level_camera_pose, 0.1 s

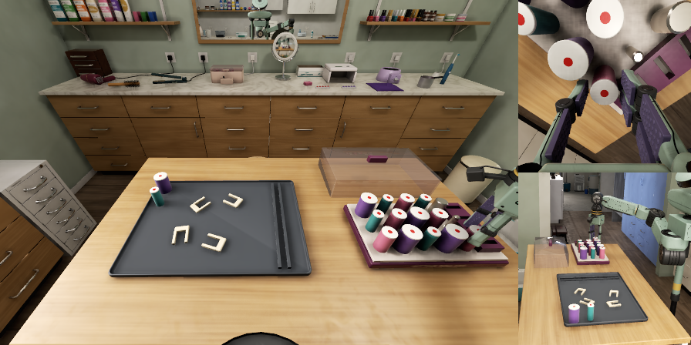R 491 387 271, 0 100 0, 70 0 71, 40. Base. Camera 474, 0 63 78, 100 0 0
R623597318500600500570500571040 B500500500

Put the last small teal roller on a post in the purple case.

R623593318500600500570500571040
